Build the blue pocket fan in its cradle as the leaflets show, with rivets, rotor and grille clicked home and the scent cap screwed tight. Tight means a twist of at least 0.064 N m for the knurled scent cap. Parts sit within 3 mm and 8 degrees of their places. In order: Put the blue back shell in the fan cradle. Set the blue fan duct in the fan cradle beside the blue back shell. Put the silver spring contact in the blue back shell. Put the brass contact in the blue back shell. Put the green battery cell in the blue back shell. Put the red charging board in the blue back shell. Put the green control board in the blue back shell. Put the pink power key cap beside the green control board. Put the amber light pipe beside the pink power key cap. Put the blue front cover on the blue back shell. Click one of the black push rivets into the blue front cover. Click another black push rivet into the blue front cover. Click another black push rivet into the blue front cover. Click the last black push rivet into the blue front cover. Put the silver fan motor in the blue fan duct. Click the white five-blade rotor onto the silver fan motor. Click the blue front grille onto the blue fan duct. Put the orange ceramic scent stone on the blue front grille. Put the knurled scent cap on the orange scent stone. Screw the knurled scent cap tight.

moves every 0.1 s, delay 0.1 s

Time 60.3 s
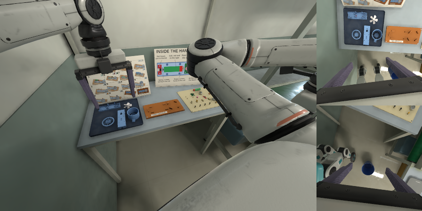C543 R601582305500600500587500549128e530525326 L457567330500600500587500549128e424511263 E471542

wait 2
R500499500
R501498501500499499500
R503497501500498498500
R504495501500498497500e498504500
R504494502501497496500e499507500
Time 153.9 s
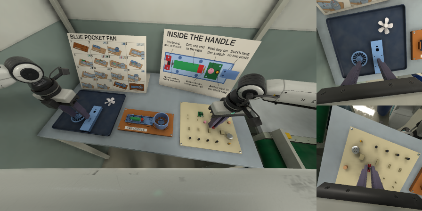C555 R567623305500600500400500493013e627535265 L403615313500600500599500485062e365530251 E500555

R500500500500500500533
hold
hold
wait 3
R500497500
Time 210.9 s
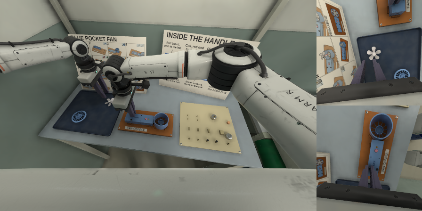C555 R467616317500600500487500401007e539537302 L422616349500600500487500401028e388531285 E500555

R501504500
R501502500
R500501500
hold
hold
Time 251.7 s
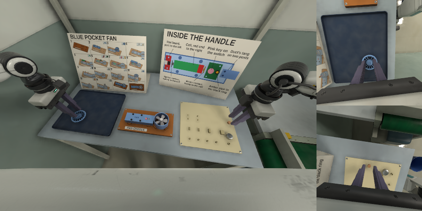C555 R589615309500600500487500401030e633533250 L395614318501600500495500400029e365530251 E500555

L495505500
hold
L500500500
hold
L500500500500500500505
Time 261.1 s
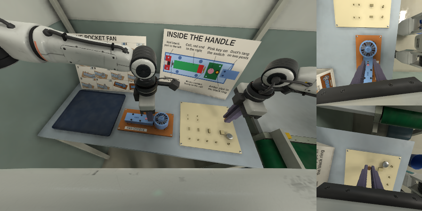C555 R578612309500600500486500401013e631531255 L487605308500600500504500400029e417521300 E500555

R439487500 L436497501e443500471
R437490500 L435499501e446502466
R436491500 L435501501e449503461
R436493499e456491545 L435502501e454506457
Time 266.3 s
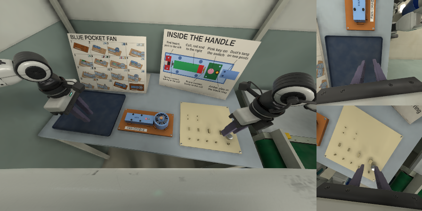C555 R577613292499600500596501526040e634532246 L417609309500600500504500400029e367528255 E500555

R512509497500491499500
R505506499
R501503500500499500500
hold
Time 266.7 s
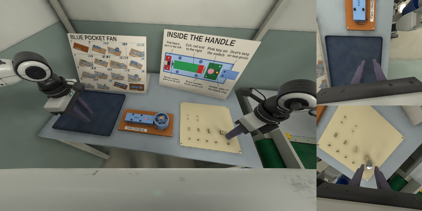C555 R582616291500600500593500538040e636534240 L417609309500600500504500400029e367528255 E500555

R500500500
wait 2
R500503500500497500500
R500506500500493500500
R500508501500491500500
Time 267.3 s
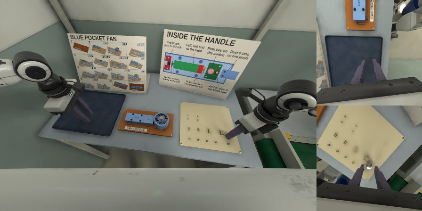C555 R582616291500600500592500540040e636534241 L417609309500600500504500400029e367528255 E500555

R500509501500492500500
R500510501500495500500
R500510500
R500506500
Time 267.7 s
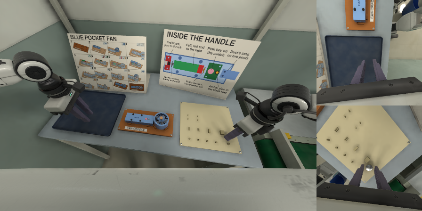C555 R582620291500600499587500549040e635534242 L417609309500600500504500400029e367528255 E500555

R500502500
hold
hold
R500500500500500500476
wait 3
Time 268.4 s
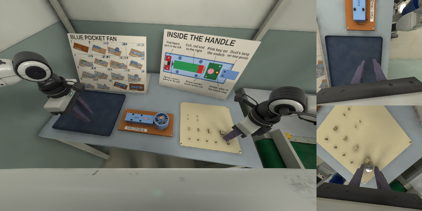C555 R582622291500600500587500550040e635535242 L417609309500600500504500400029e367528255 E500555

hold
hold
hold
R500497500
R499493500
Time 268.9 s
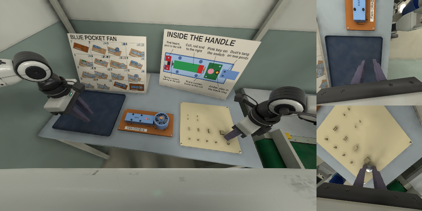C555 R582622291500600500587500550025e635535242 L417609309500600500504500400029e367528255 E500555

R495488501500499500500
R490483503500497500500
R479480505500494500500
R467479507500491500500
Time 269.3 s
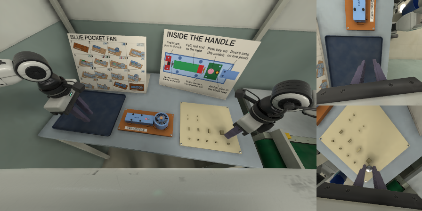C555 R578616292500600500585500552025e635534244 L417609309500600500504500400029e367528255 E500555

R455481510500488500500e483487548
R446484512500486500500e473484559
R441487513500485500500e464486562
R439489513500484501500e457490558
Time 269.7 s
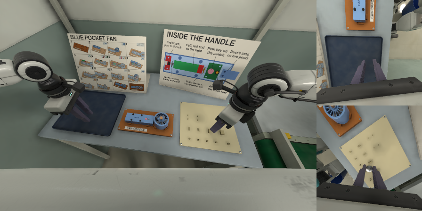C555 R557608296501600500574499568025e627528264 L417609309500600500504500400029e367528255 E500555

R438491513500484501500e454492552
R438494513500484501500e450494546
R439496513500484501500e448495539
R441497513500485501500e448498532
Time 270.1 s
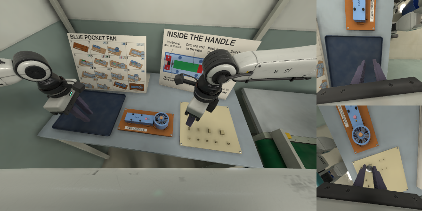C556 R530604302501600500555500584025e606524288 L417609309500600500504500400029e367528255 E500555

R447499512500486501500e452500524
R454500510501488501500
R465502509501491501500
R475503506500493501500
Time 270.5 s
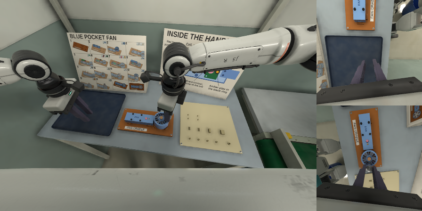C556 R508603306501600500537500593025e583523300 L417608309500600500504500400029e367528255 E500555

R485502504500496501500
R493502502501498501500
R497501501 L500500500
hold
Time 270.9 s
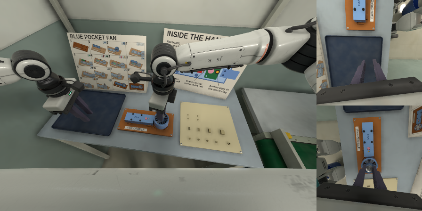C555 R502604308500600500532500595025e576525302 L417608309500600500504500400029e367528255 E500555

hold
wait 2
R501505501
R501509501500501500500
R500509501
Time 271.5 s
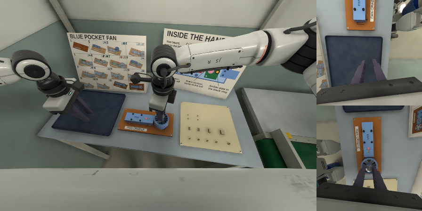C555 R502605308500600500532500595025e576525302 L417608309500600500504500400029e367528255 E500555

R500507500
R500504500
hold
hold
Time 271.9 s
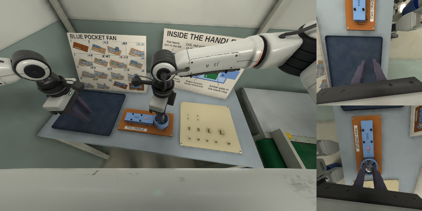C555 R502608308500600500533500594025e576527302 L417608309500600500504500400029e367528255 E500555

R500501501500513500500
R500501501500528500500
R500501500500542500500
R500501500501553500500
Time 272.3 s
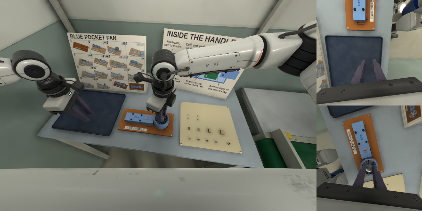C555 R502608308500600500558500581025e576527302 L417608309500600500504500400029e367528255 E500555

R500501500500557500500e499496500
R500501500500557500500
R500501500500557500500
R500501500500557500500
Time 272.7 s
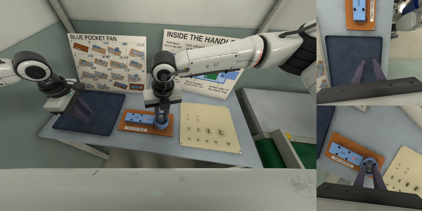C555 R502608308500600500600500509025e576526302 L417609309500600500504500400029e367528255 E500555

R500501500500557500500
R499501500500557500500e498496500
R499501500500557500500
R500501501500557500500
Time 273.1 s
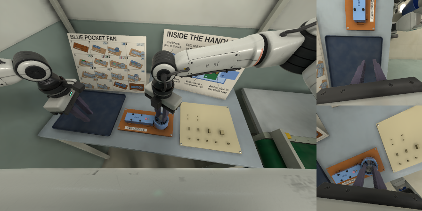C555 R502608308500600500571500429025e575525302 L417609309500600500504500400029e367528255 E500555

R500501501500558500500
R500501501500558500500
R500501501501557500500e497496500
R500501501501557500500
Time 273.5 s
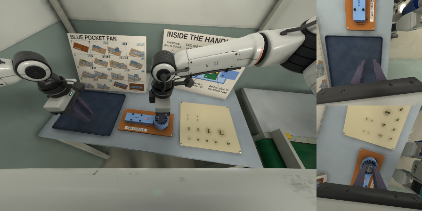C555 R502609308500600500490500400025e575525302 L417609309500600500504500400029e367528255 E500555

R500501501500557500500
R500501501500557500500e499494499
R500501501501558500500
R500501501501558500500
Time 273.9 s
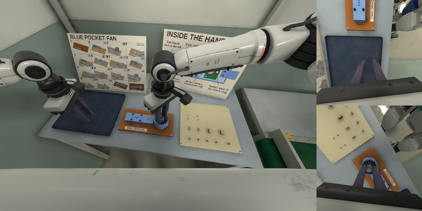C555 R502608308500600500418500443025e575522302 L417609309500600500504500400029e367528255 E500555

R500501502500557500500
R500501502500557500500
R500501501501557500500
R500501501501557500500
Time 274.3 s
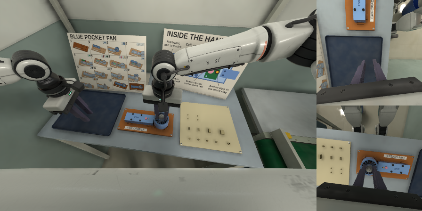C555 R502608308500600500404500527025e574521302 L417608309500600500504500400029e367528255 E500555

R500501501500557500500e496494500
R500501501500556500500
R500501501500547500500
R500501501500534500500
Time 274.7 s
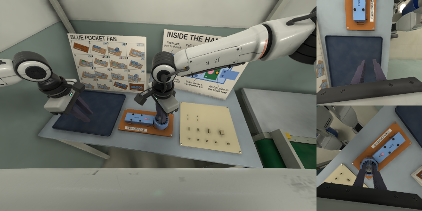C555 R502609308500600500457500590025e574519301 L417609309500600500504500400029e367528255 E500555

R500501501500519500500
hold
hold
R500501501500499500510
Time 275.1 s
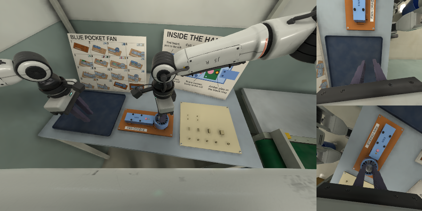C555 R502609308500600500480500598025e573518301 L417609309500600500504500400029e367528255 E500555

hold
hold
hold
R500500500500498500500
R500500500500486500500
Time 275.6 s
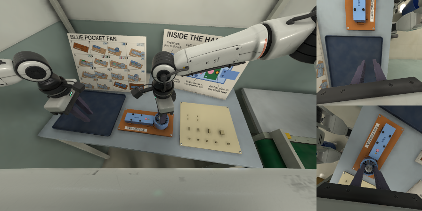C556 R502609308500600500479500598035e573518301 L417609309500600500504500400029e367528255 E500555

R500500500500472500500
R500499500500458500500
R500499500500448500500
R500500500500443500500e500502500
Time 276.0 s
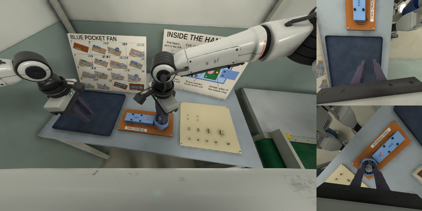C555 R502609308500600500443500582035e574520301 L417609309500600500504500400029e367528255 E500555

R500501500500442500500
R500500499500442500500
R500500499500442500500
R500500500500442501500
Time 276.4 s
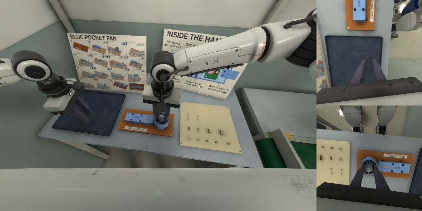C555 R502609308501600500400501508035e574521302 L417609309500600500504500400029e367528255 E500555

R500500501500442501500
R500500500500442500500e500500500
R500500500500442500500
R500500500500442500500
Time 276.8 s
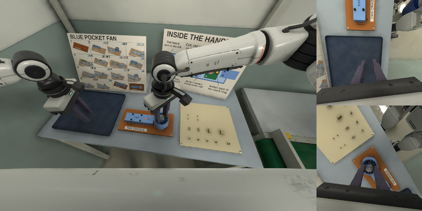C555 R502609308500600500431500428035e575523302 L417609309500600500504500400029e367528255 E500555

R500500500500442500500
R500500500500442500500
R500500500500442500500
R500500500499442500500
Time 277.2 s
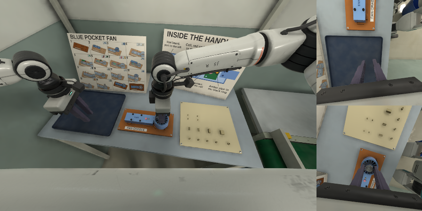C555 R502609308500600500512500401035e575524302 L417609309500600500504500400029e367528255 E500555

R500500500499442500500e500499500
R500500500500442500500
R500500500500442500500
R500500500500442500500
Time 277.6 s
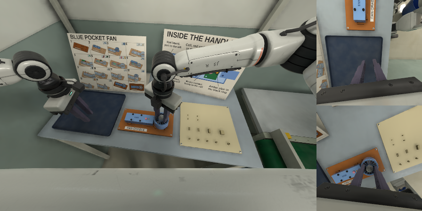C555 R502609308500600500585500447035e575525302 L417609309500600500504500400029e367528255 E500555

R500500500500442500500
R500500500500442500500
R500500500500442500500
R500500500500442500500
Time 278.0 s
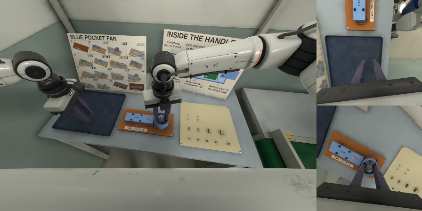C555 R502609308500600500595500533035e576527302 L417609309500600500504500400029e367528255 E500555

R500500500500444500500e499499500
R500500500500453500500
R500500500500465500500
R500500500500481500500
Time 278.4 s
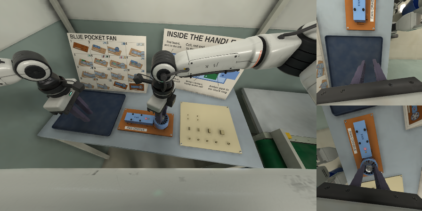C555 R502608308500600500541500591035e576527302 L417609309500600500504500400029e367528255 E500555

hold
hold
R500500500500500500481
hold
